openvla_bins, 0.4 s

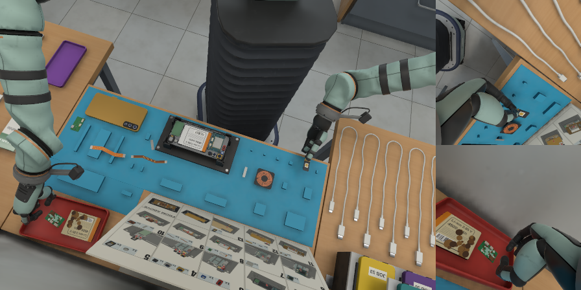R -402 147 645, -10 41 91, -52 76 -40, 4, tips 15 27 91, 15 51 92, 5 36 62. L 240 34 742, -45 84 -30, 13 -28 -95, 0, tips 14 -35 104, 15 -44 105, 5 -38 52. Base. Camera 724, 8 -36 -93

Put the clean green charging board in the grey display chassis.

129 106 132 132 111 86 13 128 128 128 128 128 128 128 128 128 128 128 128 128 128 128 0 128 128 128 128 128 128 128 128 128 128 128 128
